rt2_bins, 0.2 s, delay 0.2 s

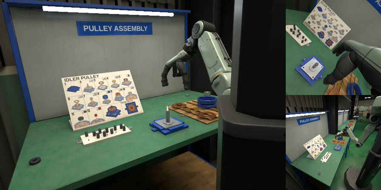R 442 283 201, 3 4 -100, 48 88 4, 104, tips 19 -5 149, 31 117 150, 8 117 150, -13 48 80. Base. Camera -360 150 352, 91 34 -23, 33 -94 -7

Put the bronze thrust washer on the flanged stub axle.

0 148 102 111 126 129 117 25 128 128 128 128 128 128 128 128 128 128 128 128 128 128 128
